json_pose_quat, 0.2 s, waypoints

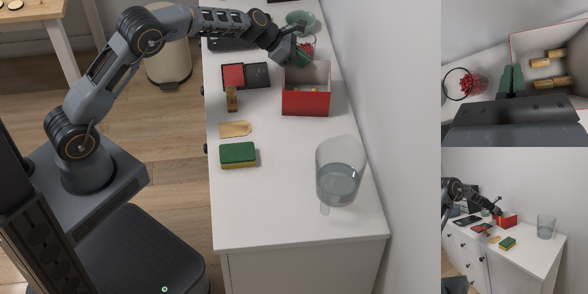R 673 -275 95, 42 -64 -64, -83 -56 2, 3. Camera -327 -952 1129, 45 48 -76, 66 -75 -8
{"arm": {"position": [0.673, -0.275, 0.095], "rotation": [0.204, 0.802, -0.421, 0.371], "gripper": 0.003}}

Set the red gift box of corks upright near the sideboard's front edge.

{"arm": {"position": [0.673, -0.275, 0.105], "rotation": [0.204, 0.803, -0.421, 0.370], "gripper": 0.000}}
